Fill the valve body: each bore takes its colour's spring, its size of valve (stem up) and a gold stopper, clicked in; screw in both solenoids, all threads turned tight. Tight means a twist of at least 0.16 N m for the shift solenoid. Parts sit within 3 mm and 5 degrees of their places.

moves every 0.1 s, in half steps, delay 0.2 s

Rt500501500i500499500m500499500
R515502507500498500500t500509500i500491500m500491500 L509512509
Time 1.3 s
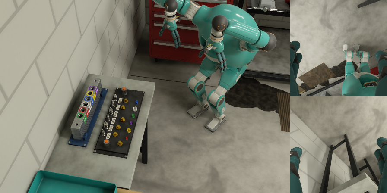C548 R536791639500600499567500426126t500425646i512574647m488574647e507748706 L584760551499600500433500574126t500575645i512426647m488426647e648737562

R536506518500496500500t500512500i500488500m500488500 L525530522
R549508527500494500500t500511500i500489500m500489500 L536542532e546532475
R554508527501494498500t500508499i500490499m500490499 L539546535e544542471
R539506520t500506500i500489500m500489500 L529534524e529532480
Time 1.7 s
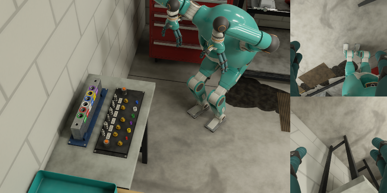C548 R542793642499600499569500428108t500437646i512562647m488562647e508747707 L588765555499600500433500574126t500575645i512426647m488426647e655741559

R517504510t500506500i500489500m500489500 L513516510
Rt500506500i500488500m500488500
Rt500507500i500489500m500489500
Rt500508500i500489500m500489500
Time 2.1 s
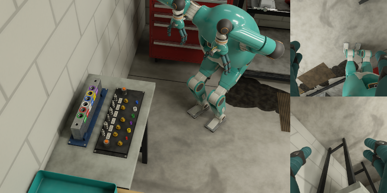C548 R548793645500600500570500429088t500444646i512549647m488549647e508747707 L592770559499600500433500574126t500575645i512426647m488426647e659745556

Rt500508500i500488500m500488500
Rt500509500i500488500m500488500
Rt500509500i500488500m500488500
R500498500t500509500i500488500m500488500 L500498500
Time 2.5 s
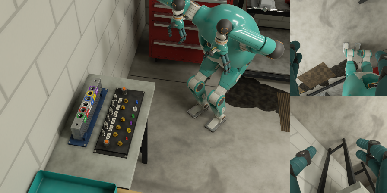C548 R548793645500600500570500429065t500454646i512535647m488535647e508747707 L592770558499600500433500574126t500575645i512426647m488426647e659745556

R503492499t500511500i500487500m500487500e495504491 L500490500e494504493
R503478499t500512500i500488500m500488500e489508482 L500478500e493496492
R500466500499500502500t500512500i500494500m500494500e487502481 L500466500e496474498
R500454500t500513500i500496500m500496500e490492482 L501454503499500502500e500458504
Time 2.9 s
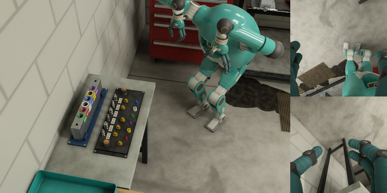C548 R548790644500600500570500429034t500468646i512519647m488519647e507748706 L592766558499600500433499574126t500575645i512426647m488426647e658745555

R502444501t500513500e495484482 L501442503e499452508
R500448500t500510497i500490497m500490497e498480486 L502446501e497454507
R500454500t500521490i500481492m500481492e500476491 L500454500e499456506
R500458500t500501500i500501500m500501500e501474494 L500458500e502458505
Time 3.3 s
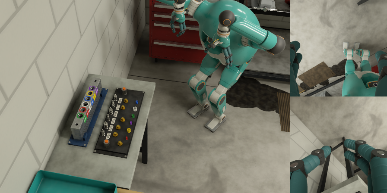C548 R548779645500600499570500429013t500483644i512513646m488513646e505745702 L592755559498600500433499574126t500575645i512426647m488426647e657735557

R502456501e502472495 L500456500e501456507
R500458500499500502500t500492505e502472495 L500456500e501456507
R500458500e503470497 L500458500e502458505
R500456500e505468498 L500456500e502456505
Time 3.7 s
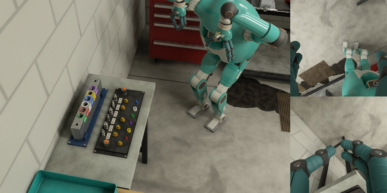C548 R548770645499600499570500429014t500484645i512515646m488515646e506739701 L592746559498600500433499574126t500575645i512426647m488426647e657725558

R500458500e505470498 L500460500e502458505
R500464500e504474500 L498464499e502460505
R498476499501500498500e505480502 L496478498e504462506
Re502500496 L497494497501500498500
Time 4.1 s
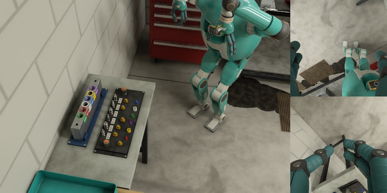C548 R548760645499600499570500429016t500483646i512516646m488516646e507732700 L592736559498600500433499574126t500575645i512426647m488426647e658716560

R498504499503500499500 L497506497
hold
hold
hold
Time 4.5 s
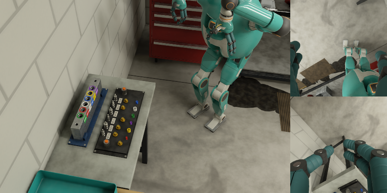C548 R548761644500600500570500429016t500483646i512516646m488516646e507733700 L591737558500600500433500574126t500575645i512426647m488426647e658713560

hold
hold
hold
hold
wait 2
